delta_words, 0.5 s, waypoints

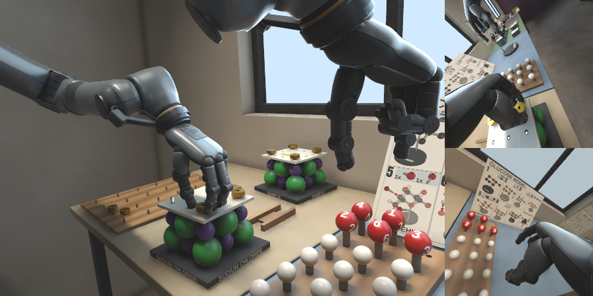R 162 85 332, 0 100 0, 97 0 22, 40, tips 17 8 124, 27 84 125, 6 44 75, -13 40 67. L -52 198 512, -2 100 -1, -85 -1 53, 22, tips 17 -27 124, 25 -66 125, 6 -67 125, -13 -40 66. Base. Camera 329, -2 20 98, 100 8 0

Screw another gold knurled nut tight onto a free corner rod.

R right 0 close 1t500500500i500500500m500500500r500500500 L right 1 near 1 ccw 25 tipright 1 close 20t502483495i499509498m500509496r500500498 B500500500
